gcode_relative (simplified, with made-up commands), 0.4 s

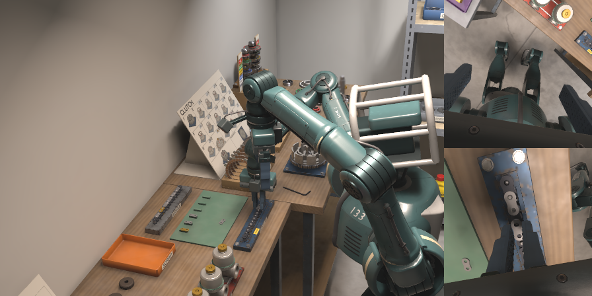R 327 -374 51, 0 0 -100, -92 38 0, 12. L 348 53 441, 0 0 -100, 0 -100 0, 110. Base. Camera 448 1205 1140, -1 -88 -48, -100 4 -6

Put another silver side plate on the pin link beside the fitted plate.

T1 G91 G1 X-0.2 Y0.1 Z-5.4 A0.0 B0.0 C0.0 S0.0
